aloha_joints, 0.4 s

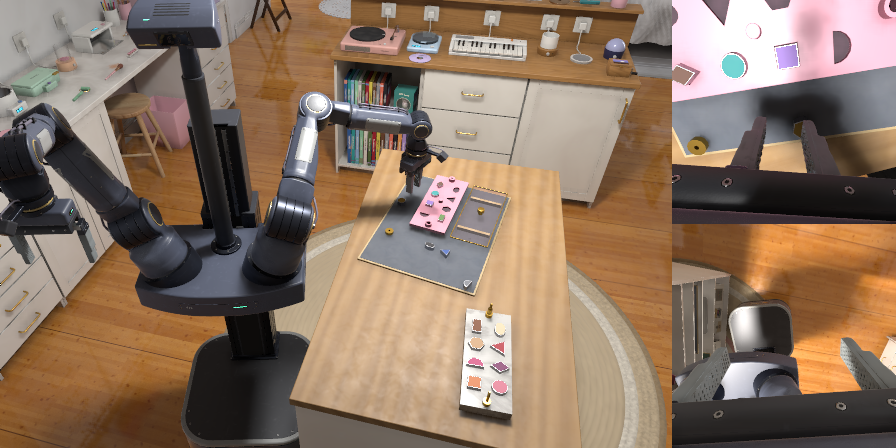R joints -12 11 14 67 -22 110 20, 395 -203 1285, 0 0 -100, 0 -100 0, 110. L joints -2 -61 -83 82 -61 80 -43, -246 578 956, -1 0 -100, 75 -66 -1, 35. Torso joints 531. Base. Camera 1144 317 1983, -76 1 -65, 2 100 -1
[-0.041, -1.056, -1.455, 1.423, -1.069, 1.391, -0.749, 0.31, -0.212, 0.184, 0.245, 1.172, -0.383, 1.927, 0.347, 1.00, 0.531, 0.000, 0.000, 0.000]

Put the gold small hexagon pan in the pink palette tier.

[0.058, -1.094, -1.452, 1.564, -1.085, 1.328, -0.762, 0.31, -0.211, 0.184, 0.245, 1.172, -0.382, 1.927, 0.347, 1.00, 0.531, 0.000, 0.000, 0.000]
